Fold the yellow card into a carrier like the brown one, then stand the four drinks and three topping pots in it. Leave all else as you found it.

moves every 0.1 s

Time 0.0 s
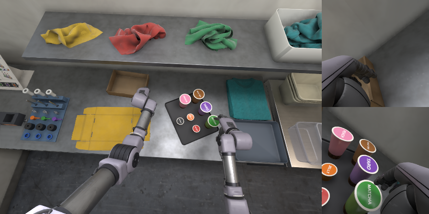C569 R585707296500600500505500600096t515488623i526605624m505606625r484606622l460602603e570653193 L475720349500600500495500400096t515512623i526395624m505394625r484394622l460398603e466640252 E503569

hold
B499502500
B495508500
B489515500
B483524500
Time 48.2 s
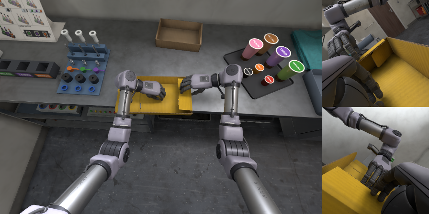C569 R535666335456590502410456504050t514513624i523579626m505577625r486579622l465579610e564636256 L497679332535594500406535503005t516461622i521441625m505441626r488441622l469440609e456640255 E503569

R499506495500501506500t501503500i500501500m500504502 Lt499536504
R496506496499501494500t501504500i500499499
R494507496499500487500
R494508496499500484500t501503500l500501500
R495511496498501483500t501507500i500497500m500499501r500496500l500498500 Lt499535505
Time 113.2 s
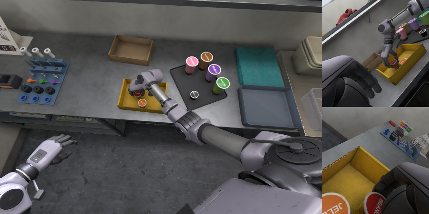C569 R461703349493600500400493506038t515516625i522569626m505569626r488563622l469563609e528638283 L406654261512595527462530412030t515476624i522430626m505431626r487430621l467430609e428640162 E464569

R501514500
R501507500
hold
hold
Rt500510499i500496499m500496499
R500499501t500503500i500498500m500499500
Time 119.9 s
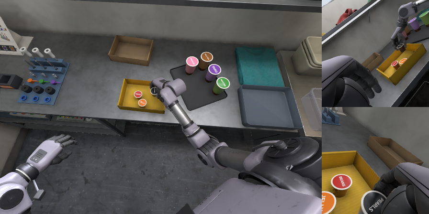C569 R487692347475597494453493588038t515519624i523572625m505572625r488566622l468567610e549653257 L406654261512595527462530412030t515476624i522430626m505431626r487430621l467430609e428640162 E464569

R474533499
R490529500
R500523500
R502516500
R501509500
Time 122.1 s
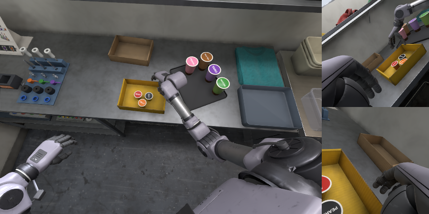C569 R496687359480598498456493590090t514494624i525599626m505599626r485599622l462596606e554652267 L406654261512595527462530412030t515476624i522430626m505431626r487430621l467430609e427640161 E464569

R540490530502500496500i500503500
R541490531502500496500
R541490531502500496500
R541491531502501496500
R540490531502501496500
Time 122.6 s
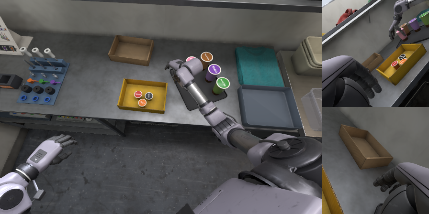C569 R517683375486599501456493590096t514491624i526602625m505603625r484603622l461598605e570647281 L406654261512595527462530412030t515476624i522430626m505431626r487430621l467430609e427640162 E464569

R540490531502500496500
R541490532502500496500
R540492531502500496500
R540492531502501496500
R540492531502501496500
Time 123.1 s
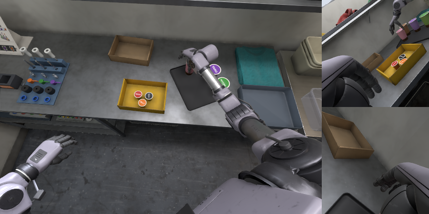C569 R538678392493600504456493589096t515491624i526602625m505603625r484603622l461598605e582638293 L406654261512595527462530412030t515476624i522430626m505431626r487430621l467430609e427640162 E464569

R539493529502501496500
R525496518
R509499507501500499500
R500501500
hold
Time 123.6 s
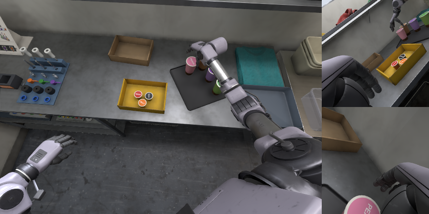C569 R548676400497600506456493590096t515491624i526602625m505603625r484603622l461598605e585633298 L406654261512595527462530412030t515476624i522430626m505431626r487430621l467430609e428640162 E464569

R500502500t500504501m500499500r500498500l500498501
R500513501t500508501i500497500m500496500r500495500l501496502
R500524501l501496502
R500526500i500497500m500495500r500495500l501496502
R500522500t500499500i500496500m500495500r500495500l501496502
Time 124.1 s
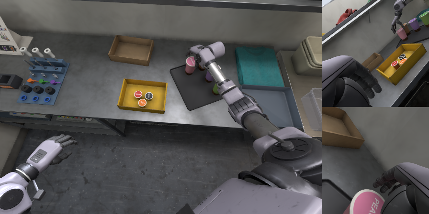C569 R549684400497600506456493590086t515498625i525599626m505598625r485598622l462594607e582635297 L406654261512595527462530412030t515476624i522430626m505431626r487430621l467430609e428640162 E464569

R500514500m500495500r500495500l501496502
R500508500i500496500m500495500r500495500l501496501
R500503500i500497500m500495500r500495500l501495501
Rt501500500i500497500m500495500r500495500l501495500
Ri500497500m500495500r500495500l501494500
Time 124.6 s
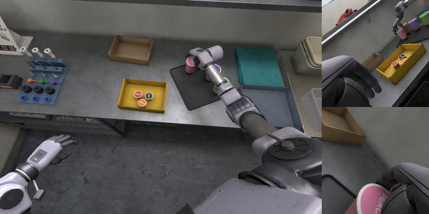C569 R549688400497600506456493590082t514495624i525593626m505591625r485590622l464587609e581635297 L406654261512595527462530412030t515476624i522430626m505431626r487430621l467430609e428640162 E464569

Ri500497500m500495500r500495500l501495500
Ri500497500m500495500r500495500l501495500
Ri500497500m500495500r500495500l501495500
Ri500497500m500495500r500495500l501495500
Ri500497500m500500499r500495500l501495500
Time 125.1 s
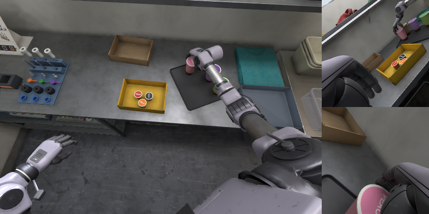C569 R549688400497600506456493590076t515495624i524588626m505584626r486582622l466577609e581635297 L406654261512595527462530412030t515476624i522430626m505431626r487430621l467430609e427640162 E464569

Ri500497500m500501500r500495500l501495500
Ri500497500r500495500l501495500
Ri500496500r500495500l501495500
Rr500495500l501495500
Ri500496500r500500501l501495500
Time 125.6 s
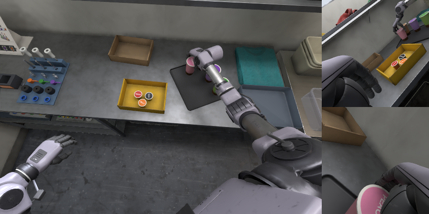C569 R549688400497600506456493590075t515494624i524583626m505585626r487575622l467569609e581635297 L406654261512595527462530412030t515476624i522430626m505431626r487430621l467430609e427640162 E464569

Ri500496500r500501500l501495500
Ri500500499l501495500
Rt500509502i500498500m500498500r500503499l497512500
Rt500516502i500494499m500496499
Rt500521502i499490499m500494499r500501500
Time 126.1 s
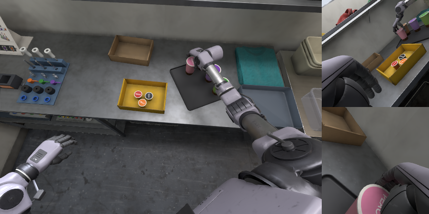C569 R549688400497600506456493590071t515498625i524583625m505585626r486578621l466575610e581635297 L406654261512595527462530412030t515476624i522430626m505431626r487430621l467430609e427640162 E464569

Rt500518501i499488499r500498500
Rt501515501i499487499m500492499
Rr500497500
R499497499
R494481494500498500500
R487464486500495500500
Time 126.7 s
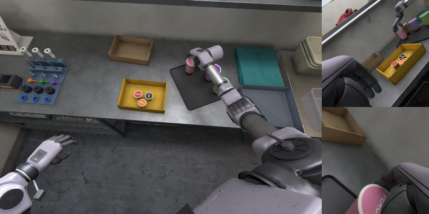C569 R548686399497600506455493589068t515501625i524583625m505584626r487577622l465578609e582635296 L406654261512595527462530412030t515476624i522430626m505431626r487430621l467430609e428640162 E464569

R477463475500492500500r500499500
R469473463500489500500
R464482456500487500500
R463484456499486500500
R463484458499487500500
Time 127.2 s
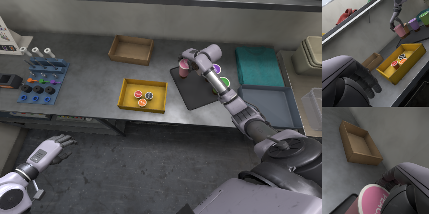C569 R533673381496600506439493579068t515501625i524583625m505584626r487577622l465578609e587639288 L406654261512595527462530412030t515476624i522430626m505431626r487430621l467430609e427640162 E464569

R462485457499486501500
R462490455500486501500
R461493455500486500500
R461496455499486500500
R460496455499486500500
